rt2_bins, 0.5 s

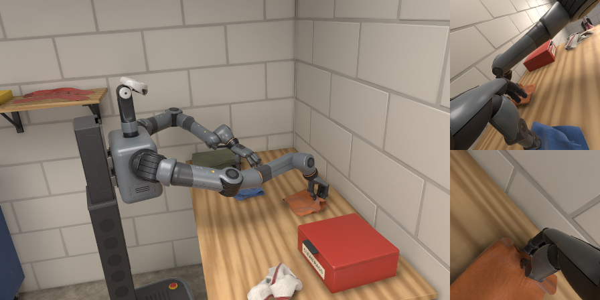R 776 -272 26, -15 0 -99, 99 1 -15, 0, tips 19 49 118, 25 62 125, 6 58 125, -13 52 121. L 545 -62 132, 12 -23 -97, -48 84 -26, 80, tips 17 2 124, 28 -95 125, 6 -96 125, -17 -95 121. Base. Camera -79 -1425 844, 33 87 -37, 92 -38 -6

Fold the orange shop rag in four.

0 133 128 131 128 120 128 114 124 79 142 131 165 136 128 156 133 126 148 128 128 128 128 128 128 128 43 128 128 128 128 128 128 128 128 128 128 128 128 128 128 128
